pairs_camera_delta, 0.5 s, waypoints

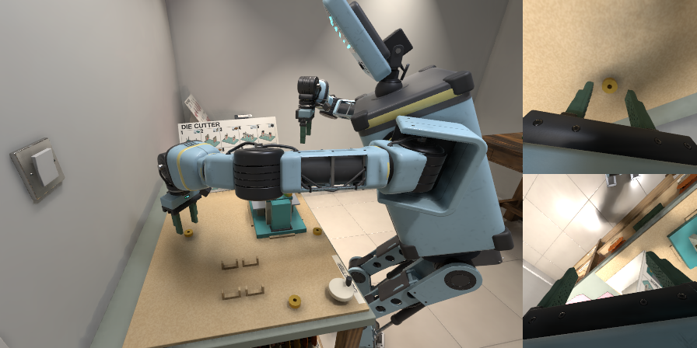R 192 -163 1055, 3 90 43, -36 41 -84, 110. L -231 157 759, 3 90 43, -50 38 -77, 52. Base. Camera 1359, -3 -90 -43

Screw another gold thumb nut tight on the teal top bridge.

R: position x=+0 y=+0 z=+0 | L: position x=+1 y=+26 z=+13 rotation rx=+0.5 ry=+0.1 rz=-0.2 | base forward=+0 left=+0 turn_left=+0.0
